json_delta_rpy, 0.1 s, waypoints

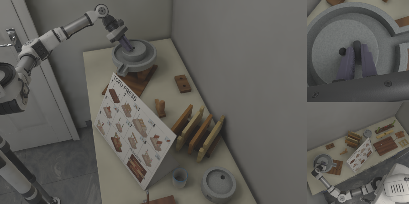R 861 115 199, 23 -58 -78, -93 -36 -1, 12. Base. Camera 206 -776 1020, 45 48 -75, 73 -68 0

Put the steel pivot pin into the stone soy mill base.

{"arm": {"position": {"x": 0.0, "y": 0.0, "z": -1.0}, "rotation": {"roll": -0.2, "pitch": -0.1, "yaw": 0.0}, "grip": 0.31}, "base": {"forward": -0.2, "left": -0.3, "turn_left": 0.0}}
